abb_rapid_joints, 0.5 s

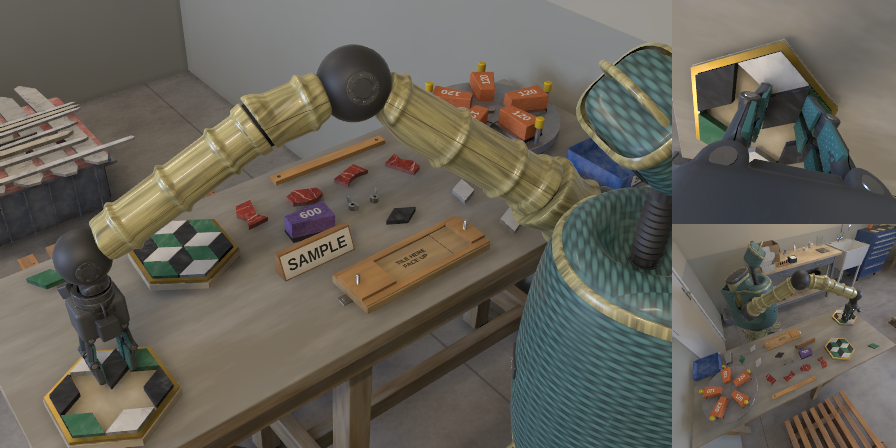R joints 128 -7 30 70 -22 -63 79, 863 97 49, 0 0 -100, -70 -72 1, 42. Torso joints 484. Base. Camera 341 913 1039, 13 -78 -62, -99 -17 0
MoveAbsJ [128.1,-6.6,30.0,70.1,-22.1,-62.6,79.1], vmax, fine, tool0;
g_MoveTo 41.8;
Set_torso [483.5];
Set_base [0.0,0.0,0.0];

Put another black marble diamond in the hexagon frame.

MoveAbsJ [128.2,-6.6,30.0,70.3,-22.1,-62.5,79.1], vmax, fine, tool0;
g_MoveTo 54.7;
Set_base [0.2,0.0,0.0];
